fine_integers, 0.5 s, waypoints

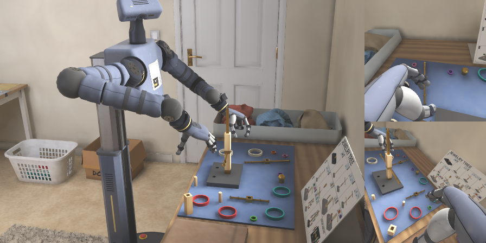R 370 -376 313, -17 24 -95, 82 57 0, 96, tips 15 -12 123, 21 106 124, 4 106 125, -13 107 122, -28 104 102. L 479 117 171, 22 -43 -87, -86 -52 4, 40, tips 15 -20 125, 24 -74 126, 7 -75 125, -10 -40 66, -21 -38 59. Base. Camera 655 -1616 892, -24 91 -35, 97 24 -4
37032,-37583,31250,-13367,-25363,-2005,9600,1499,-1207,12306,2109,10567,12423,398,10634,12532,-1251,10671,12162,-2813,10438,10222,47928,11741,17139,24417,-13617,6005,3972,1510,-1960,12476,2391,-7405,12579,654,-7460,12543,-978,-4044,6573,-2136,-3850,5919,0,0,0

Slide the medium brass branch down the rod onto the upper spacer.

37042,-37597,31243,-13371,-25341,-1979,9600,1492,-1200,12307,2112,10562,12425,393,10631,12533,-1256,10666,12164,-2816,10434,10224,53357,17218,13153,28585,-6574,6432,3979,1519,-1937,12477,2388,-7411,12577,651,-7466,12539,-980,-4044,6577,-2096,-3868,5948,-1,2,-2
